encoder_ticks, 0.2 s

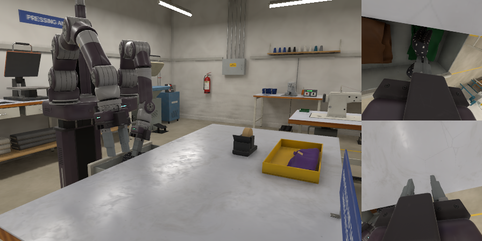R joints 16 36 26 69 6 37 -20, 563 -318 964, 20 0 -98, 0 -100 0, 44. L joints -26 21 64 86 97 20 -65, 334 -29 830, 2 -39 -92, 7 -92 39, 3. Torso joints 747. Base. Camera 1143 -802 1195, -57 80 -19, 81 58 0
2228,2461,2348,2838,2111,2468,1823,44,1752,2290,2773,3022,3148,2274,1310,3,747,0,0,2048

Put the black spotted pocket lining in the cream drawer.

2228,2461,2348,2838,2110,2468,1824,44,1777,2302,2814,2989,3156,2257,1275,0,747,0,0,2048
